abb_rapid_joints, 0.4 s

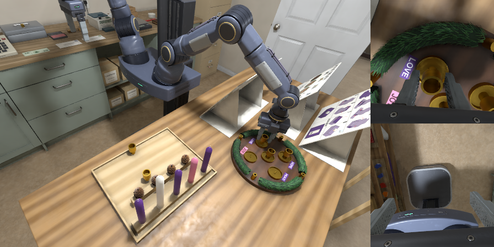R joints -39 16 -3 93 -15 83 40, 372 -58 336, 0 0 -100, 0 -100 0, 110. L joints 85 35 -20 74 19 54 97, 0 719 58, 0 0 -100, -43 90 0, 36. Torso joints 583. Base. Camera 667 812 643, -55 -46 -69, -70 71 9
T_ROB_R: MoveAbsJ [-39.0,16.2,-3.0,93.5,-15.3,82.7,39.7], vmax, fine, tool0;
T_ROB_R: g_MoveTo 110.0;
T_ROB_L: MoveAbsJ [84.8,35.3,-20.5,73.9,18.8,53.8,97.0], vmax, fine, tool0;
T_ROB_L: g_MoveTo 36.4;
Set_torso [583.3];
Set_base [0.0,0.0,0.0];

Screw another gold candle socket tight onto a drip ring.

T_ROB_L: MoveAbsJ [84.8,35.3,-20.5,73.9,18.8,53.8,96.9], vmax, fine, tool0;
T_ROB_L: g_MoveTo 23.5;
Set_base [-0.1,0.0,0.0];
